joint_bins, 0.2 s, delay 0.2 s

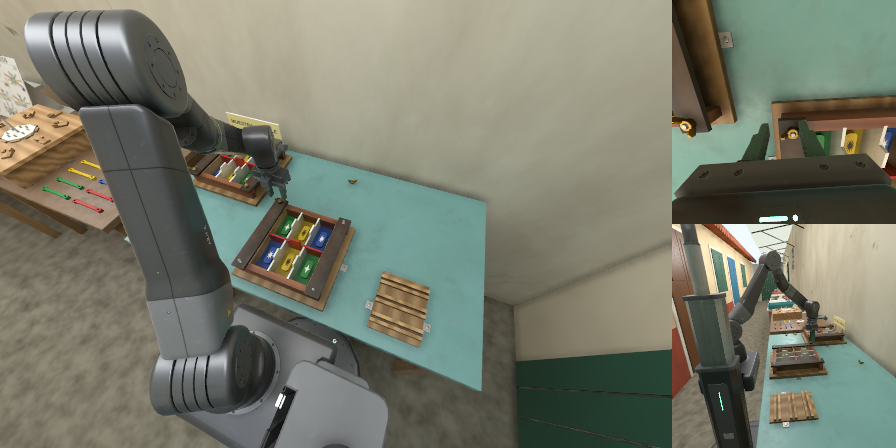R joints 62 46 84 0 50 26, 249 -490 97, 1 0 -100, -100 -4 -1, 41. Torso joints 501. Base. Head -68 56. Camera -143 -69 710, 21 -52 -83, -93 -37 0

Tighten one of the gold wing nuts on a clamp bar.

131 132 125 129 128 124 4 128 128 128 128 128 128
